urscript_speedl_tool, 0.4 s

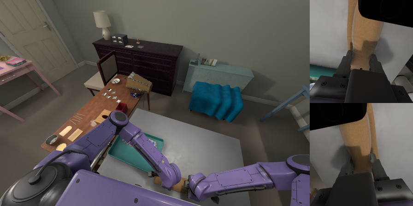R 192 758 25, 0 100 0, 30 0 95, 44. L 67 757 64, 0 100 0, -30 0 -95, 45. Base. Camera 795, 0 75 66, 100 0 0

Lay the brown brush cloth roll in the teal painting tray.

speedl(in_tool([0.000, 0.000, -0.001, 0.00, 0.00, 0.00]), a=5) # right
rq_move(135) # right
speedl(in_tool([0.001, -0.001, 0.000, 0.00, 0.00, 0.00]), a=5) # left
rq_move(141) # left
set_base([0.000, 0.000, 0.000])
